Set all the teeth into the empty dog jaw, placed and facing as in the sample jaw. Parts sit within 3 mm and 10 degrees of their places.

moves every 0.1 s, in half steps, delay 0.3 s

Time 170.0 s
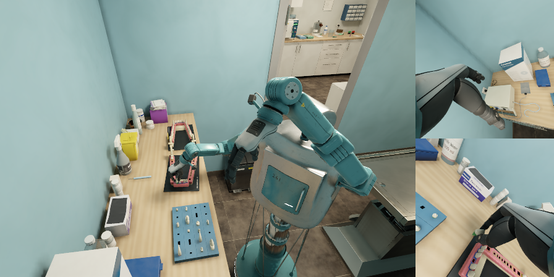C536 R452744482501600500401500484002t515534625i517559626m506544564e534720524 L526608357495600495568507573096t515512623i521394624m504394625e598611381

R465520618501502502500
R467530611t502508498i500491497m500501500
R474540591
R480544563
R490540533
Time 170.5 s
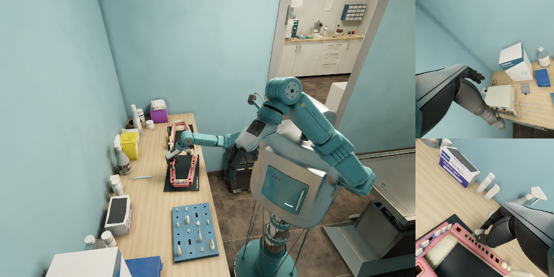C536 R443748513500600500401500485002t515534625i517559626m506544564e535715531 L526608357495600495568508573096t515512623i521394624m504394625e598611381

R497528512
R500516503
hold
hold
hold
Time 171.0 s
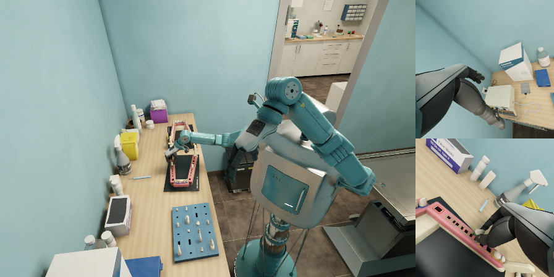C536 R440757525500600500401500485003t516534625i516558626m506545564e534715530 L526608357495600495568508573096t515512623i521394624m504394625e598611381

hold
R500504500
R500508500
R500510500
R499510498
R499512498
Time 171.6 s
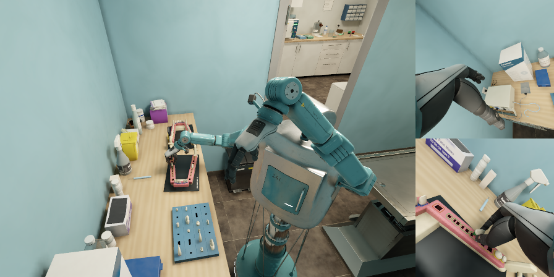C536 R440758525500600500401500485003t516534625i516558626m506545564e534716530 L526608357495600495568508573096t515512623i521394624m504394625e598611381

R500512500
R500512500
R500512500
R500510500
R500506500
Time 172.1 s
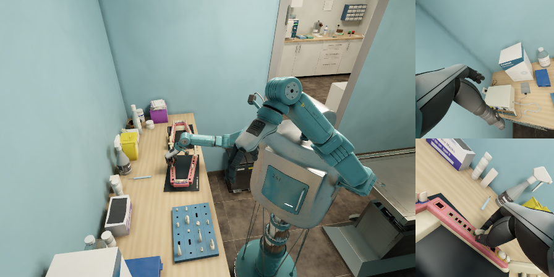C536 R439761525500600500401500485003t516534625i516558626m506545564e534716529 L526608357495600495568508573096t515512623i521394624m504394625e598611381

Rt500509497
hold
hold
Rt500504499i500496499
R500498500t501500500i500499500
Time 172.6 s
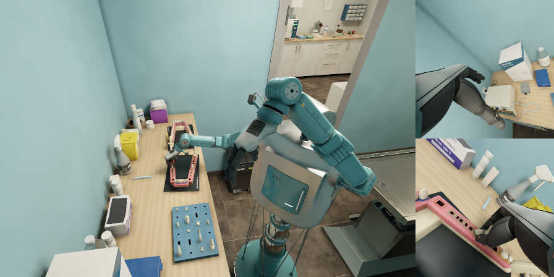C536 R439763525500600500401500485002t516534625i516558626m506545564e534717529 L526608357495600495568508573096t515512623i521394624m504394625e598611381

Rt501499500i500501500
R500496500t501498500i500501500
R500490500t500498500i500502499
R500480497t500497500i500503500
R511466481t499494500i499507500m500500502
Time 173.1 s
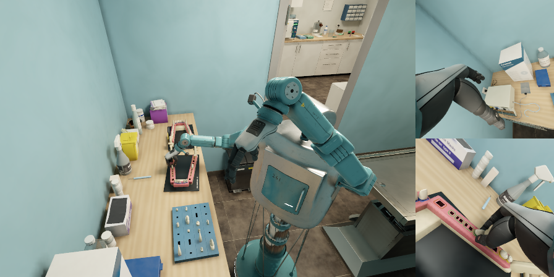C536 R439762525500600500401500485005t516532625i516560626m506545564e534717529 L526608357495600495568508573096t515512623i521394624m504394625e598611381

R525458460t499499500i499502500m500501504
R543464431t500499499i500503499m500499507
R554474410i500501499m500500504
R561482400499498498500
R563488395m500500502
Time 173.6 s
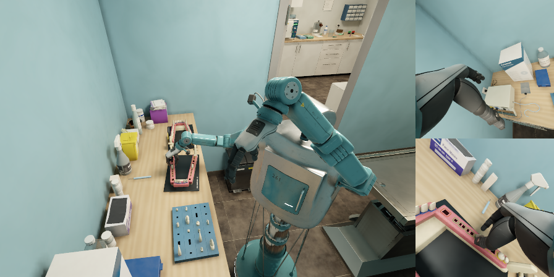C536 R444754517500600501401500485011t515529625i515564626m506545568e538718530 L526608357495600495568507573096t515512623i521394624m504394625e598611381

R563492395m500500502
R562494397
R562498397m500500502
R561500395
R563500395
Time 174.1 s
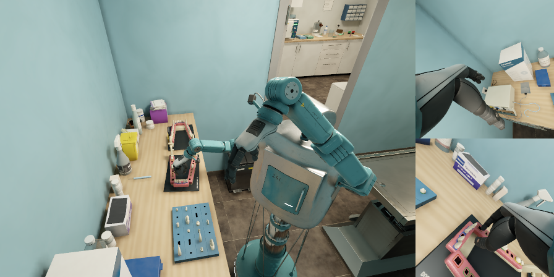C536 R461751489500600500401500485011t516529624i515566625m507544572e546725525 L526608357495600495568507573096t515512623i521394624m504394625e598611381

R563502395m500499501
R562504397500498500500
R562506397
R562508397
R562510397
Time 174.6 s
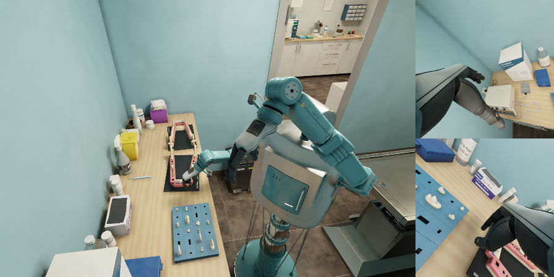C536 R478751462500600500401500484011t516529624i515566625m507544574e548732514 L526608357495600495568508573096t515512623i521394624m504394625e598611381

R562514397499498498500
R561516400e509520433
R552518414
R541518433e501506462
R525518458e493500485
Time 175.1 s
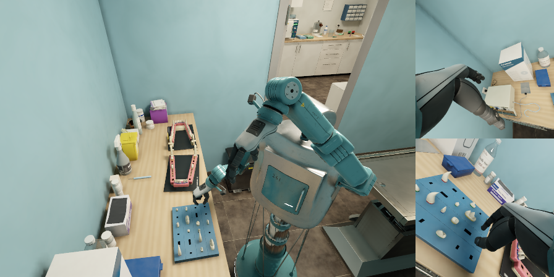C536 R494754434500600500401500483011t516529624i515566625m507543574e550739496 L526608356495600495568507573096t515512623i521394624m504394625e598611382

R513518477e490498500
Re494500505
R502504499
hold
hold
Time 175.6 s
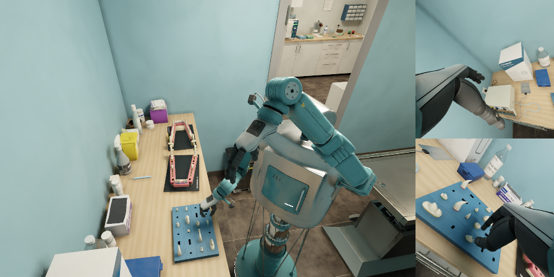C536 R500758424500600500401500483011t516529624i515566625m507543574e549739491 L526608356495600495568507573096t515512623i521394624m504394625e598611381

R500518500
R499538498
R500550500
R500550500
R500540500
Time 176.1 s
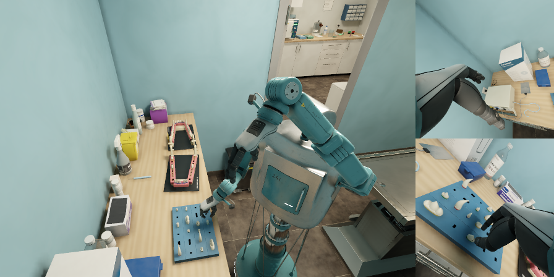C536 R501761424500600500401500483011t516529624i515566625m507543574e550739491 L526608357495600495568508573096t515512623i521394624m504394625e598611381

R500526500
R500514500
R500508500
hold
hold
